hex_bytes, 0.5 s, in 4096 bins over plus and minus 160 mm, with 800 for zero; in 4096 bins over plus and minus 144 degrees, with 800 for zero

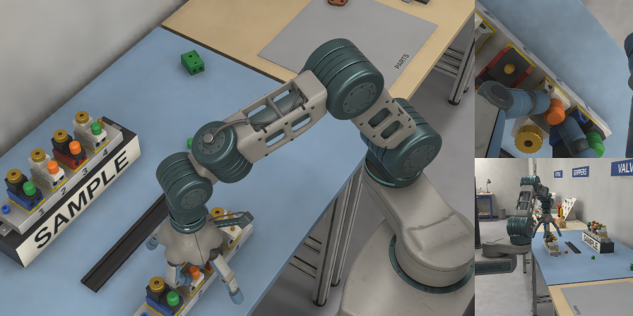R -85 1056 613, 0 100 0, -57 0 -82, 19, tips 0 -19 156, 98 0 156, 0 19 157, -98 0 156. Base. Camera 1149, 0 77 64, 100 0 0

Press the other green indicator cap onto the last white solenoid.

789767610800800800D538007D98108E480077980082C809737800788800800800
